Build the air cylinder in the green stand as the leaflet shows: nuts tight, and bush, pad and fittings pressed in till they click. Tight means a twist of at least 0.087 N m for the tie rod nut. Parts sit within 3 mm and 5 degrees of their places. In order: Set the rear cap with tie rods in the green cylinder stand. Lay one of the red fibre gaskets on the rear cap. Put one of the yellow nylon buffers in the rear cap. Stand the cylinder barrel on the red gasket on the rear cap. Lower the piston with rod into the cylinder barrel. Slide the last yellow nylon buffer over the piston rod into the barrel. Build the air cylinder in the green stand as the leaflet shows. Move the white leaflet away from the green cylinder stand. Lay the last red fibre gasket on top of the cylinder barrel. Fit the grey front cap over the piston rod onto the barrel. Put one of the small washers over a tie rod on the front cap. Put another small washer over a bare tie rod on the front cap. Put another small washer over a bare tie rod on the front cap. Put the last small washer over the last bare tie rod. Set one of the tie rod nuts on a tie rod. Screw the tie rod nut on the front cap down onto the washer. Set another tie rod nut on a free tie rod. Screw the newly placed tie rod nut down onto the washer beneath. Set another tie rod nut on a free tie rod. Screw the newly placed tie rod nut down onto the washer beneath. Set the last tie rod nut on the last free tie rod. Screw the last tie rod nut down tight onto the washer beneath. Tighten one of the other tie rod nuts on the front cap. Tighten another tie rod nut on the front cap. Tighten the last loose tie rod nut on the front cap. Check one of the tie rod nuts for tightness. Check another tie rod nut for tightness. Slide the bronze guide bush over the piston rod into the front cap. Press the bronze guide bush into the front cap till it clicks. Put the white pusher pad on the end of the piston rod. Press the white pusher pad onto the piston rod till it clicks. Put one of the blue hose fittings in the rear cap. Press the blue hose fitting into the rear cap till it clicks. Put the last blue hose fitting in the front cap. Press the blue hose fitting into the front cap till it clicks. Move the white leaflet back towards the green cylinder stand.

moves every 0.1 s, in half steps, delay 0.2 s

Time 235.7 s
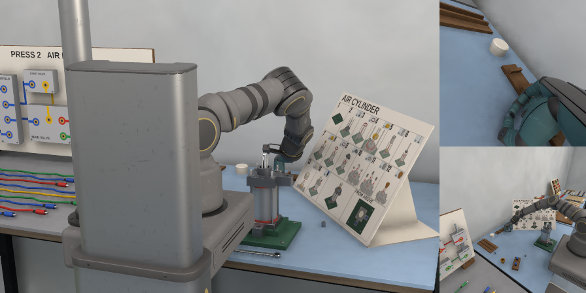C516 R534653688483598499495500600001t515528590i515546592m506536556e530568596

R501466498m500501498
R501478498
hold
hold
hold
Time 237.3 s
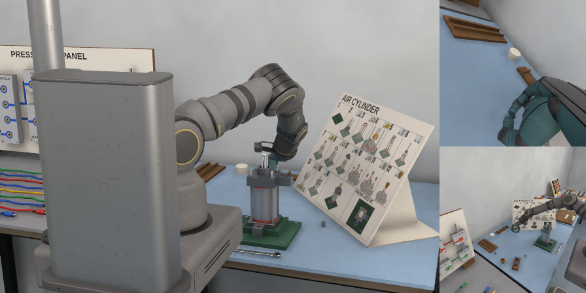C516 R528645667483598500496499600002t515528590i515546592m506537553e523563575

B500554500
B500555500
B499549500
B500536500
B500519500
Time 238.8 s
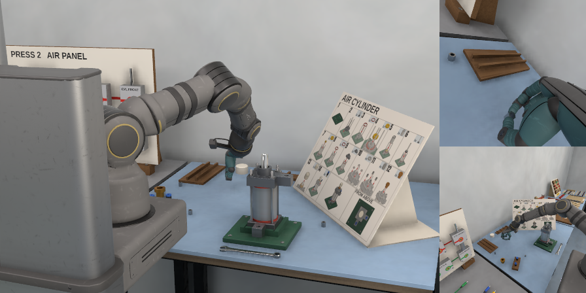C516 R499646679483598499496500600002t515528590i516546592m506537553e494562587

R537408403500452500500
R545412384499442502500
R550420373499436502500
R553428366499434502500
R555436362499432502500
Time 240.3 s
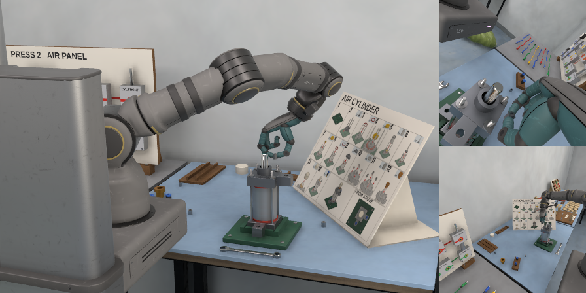C516 R527611609494599485405499532002t515528590i516546592m506537553e505552553

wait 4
R499500502
hold
hold
R499500502
R497500503
hold
hold
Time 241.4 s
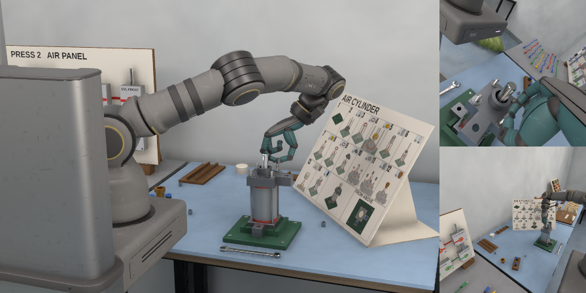C516 R528612606495598483404499528002t515528590i516546592m506537553e505552553

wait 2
R502504501
R502510501
R500514500
R499514502
R499514502
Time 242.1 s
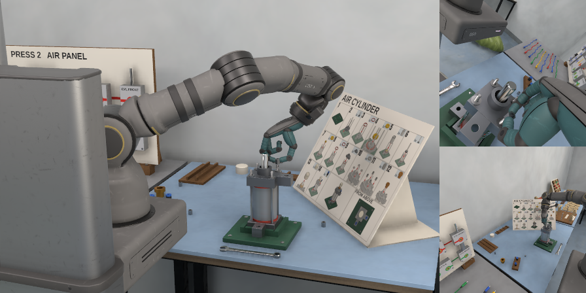C516 R528612607495598483404499528002t515528590i516546592m506537553e505553554

R499512502
R500508500
hold
hold
R503502499499512497500t501514493i503486490m500500501
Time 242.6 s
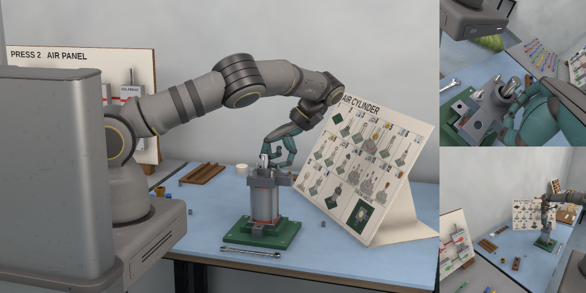C516 R528615607495598483404499528002t515528590i516546592m506537553e505554554

R504502500499530497500t503522486i505480483e501496472
R505502498499564497500t504525483i506477479
R505502498500596500500t504526482
R506504496500624500500m500500499
R507504494502636501500i506476478
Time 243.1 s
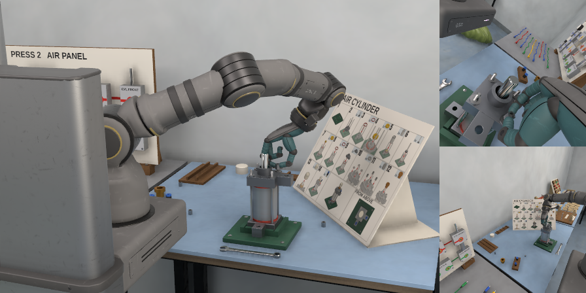C516 R528615607492599485412501548001t515528590i516546592m506537553e505553550

R505504493502642501500
R505504493502640501500
R502504494500634500500
R502504496500622500500
R499504497500598500500
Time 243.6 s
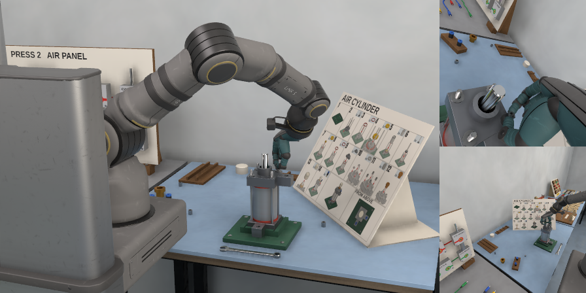C516 R529615607483599499492500600001t515528591i516546592m506537553e495538531

R498502499502572501500
R500502500502540501500
hold
hold
R499502502499502502500
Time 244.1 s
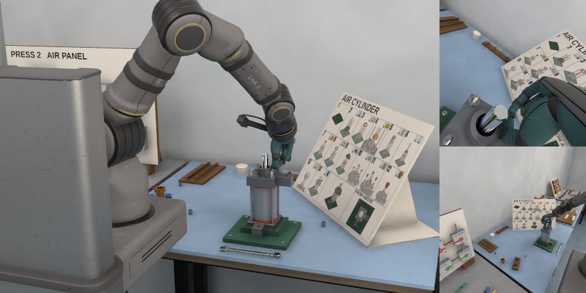C516 R529615606486599509548499588001t515528591i516546592m506537553e481524532

hold
hold
R500502500500496500500t503521487i505480484
R500504500498486499500t501508497i502492496
R500504500498460499500t500499500i500501500
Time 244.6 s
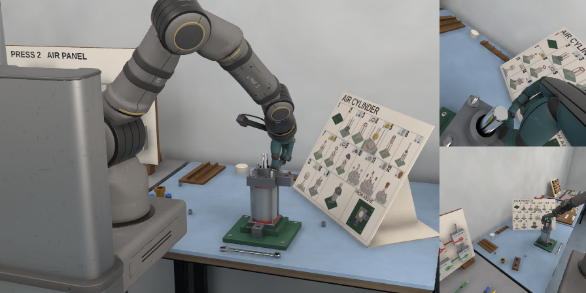C516 R529615606485598509551499586001t515528591i516546592m506537553e481524533

R499504502497428501500t500498500
R499504502499398502500t500497500i499502500
R498502504499378502500t500497500i500502500
R498502504500368500500t500495500i499507500m500500502
R496500505500364500500t500497500i498507499m500500505
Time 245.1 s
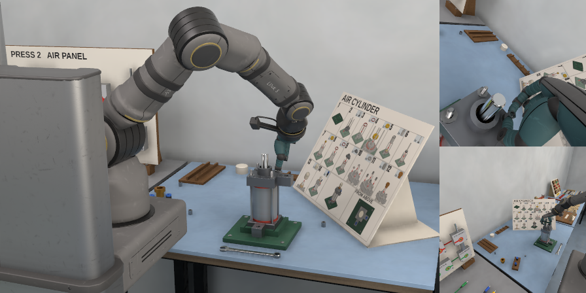C516 R529616606483599501508500600004t515526591i516548592m506537553e488531530

R496500505500364500500t499500500i498505499
R494498504497368501500t500502500i499501500m500500505
R495498502497386501500i500499500m500500505
R495498502497410501500
R497498501498444499500m500500503
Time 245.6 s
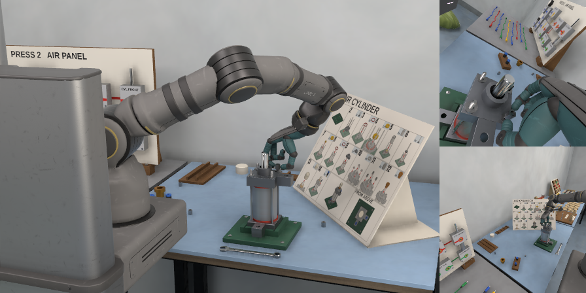C516 R529616607490599487421500561009t514524591i514555592m506537558e504549542

hold
hold
R500498500500500500500
hold
R499500502t500502500i500497500
R497500501500498500500t500504500i501495500
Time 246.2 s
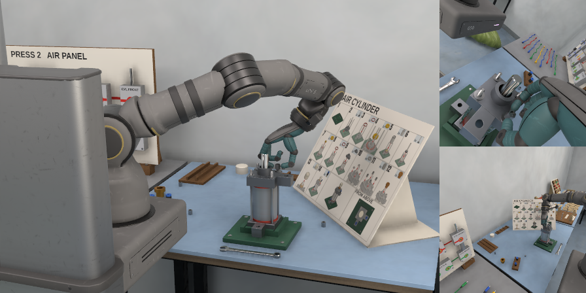C516 R528616606495599483405501532008t515525591i515554592m506537562e505553552

R498500499500496500500i501495500
R498500499500492500500t500501500i501495500
Rt500497500i500495500
Rt500502498i500496498
R500500500500502500500t502514492i503488491m500500498
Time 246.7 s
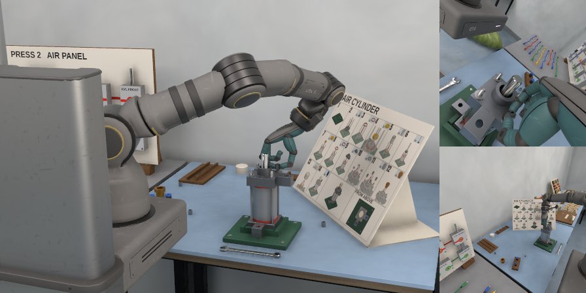C516 R528616606495599484404500529003t514527591i516549592m506537562e505553552

R500500500500512500500t504523485i505481484m500500497
R500498500500526500500t504524483i505479482e501498477
R503498499500560500500t503523486i505480485m500500497
R503500497500594500500t502521487i504481486
R504500495500624500500t502523484i505479483m500500497
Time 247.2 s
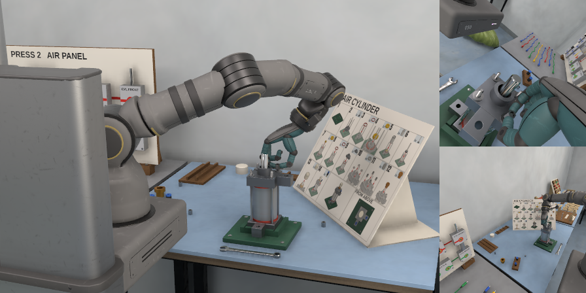C516 R528616607495599484406500534002t515528590i516547591m506537559e505553551

R502500494500636500500t503525481i506477480
R502502494502642501500m500500497
R501502494502640501500
R501500494502634501500m500500498
R500500496500622500500
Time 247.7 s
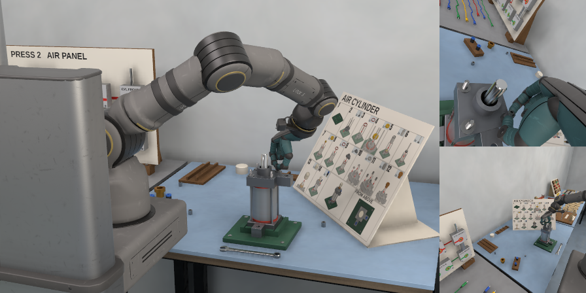C516 R529616607485599493462501593001t516529591i515547592m506537556e498542534

R496500498500598500500m500501498
R497500501500570500500
R497500501500540500500
hold
hold
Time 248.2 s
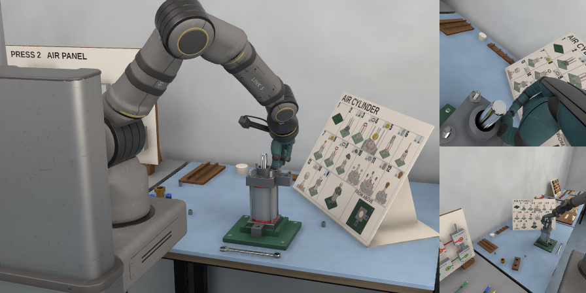C516 R529616606485599508546500589001t517529591i515547592m506538553e482526532

hold
R499500502500496500500t500519487i504481485
R499500502499488502500t500507496i502493496
R499500502499460502500t500499500i500501500
R497500501499430502500t500498500
R498500504500398500500t500498500i499502500
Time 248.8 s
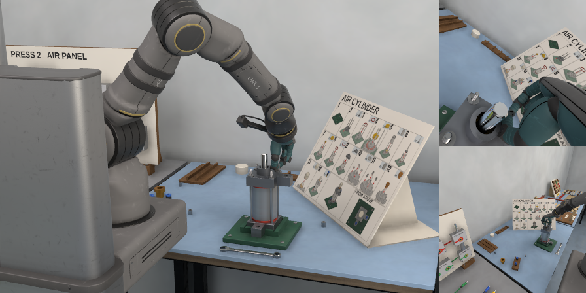C516 R529616606486599509548499588001t517529591i516547592m506538553e481525532

R498502504500378500500t500497500i499502500
R498502504500368500500t500495500i499505499m500500501
R498500504498364499500t499497500i499505499m500499505
R496498505498364499500t499499500i500503500
R494498504497368501500t498501500i500501500m500500505
